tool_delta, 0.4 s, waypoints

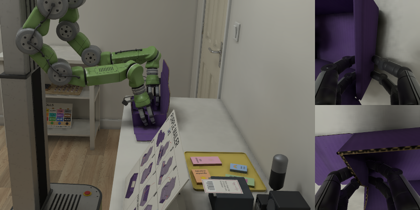R -2 664 1581, 34 94 2, -5 0 100, 0, tips 18 -9 145, 18 3 145, -18 5 144, -18 -7 144. L 11 656 1794, 7 92 -37, -12 38 92, 18, tips 18 15 145, 18 -20 145, -18 -20 145, -18 13 144. Base. Camera 689, 2 34 94, 100 -5 0

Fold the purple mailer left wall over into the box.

R507499510500502500500t501530479i500459465m500459468r500542468 L499500501500500500483t500490496i500516494m500519493r500485493 B500500500
